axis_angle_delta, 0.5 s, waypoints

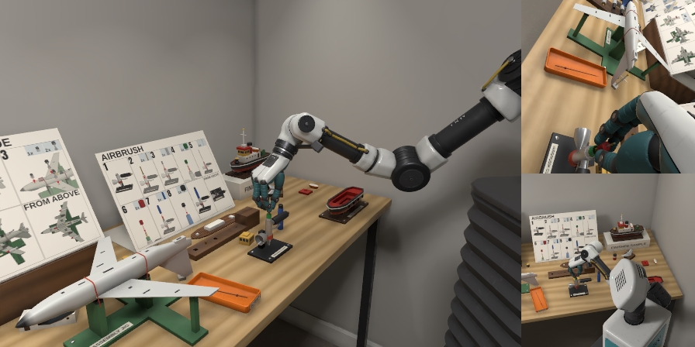R 569 -313 142, 0 0 -100, 82 57 0, 2, tips 14 38 124, 24 55 126, 6 55 125, -9 41 58, -21 41 53. Base. Camera 641 625 538, -5 -95 -31, -100 5 0

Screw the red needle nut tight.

position: 0.1 0.2 0.0; rotation: 0.00 0.00 -1.00 65.3; gripper: 0.0; thumb: 0.2 1.3 -0.4; index: -0.1 -0.6 -0.2; middle: 0.0 -0.4 -0.2; ring: -0.1 0.1 -0.1; little: 0.0 0.1 -0.2
base: 0.0 0.0 0.0
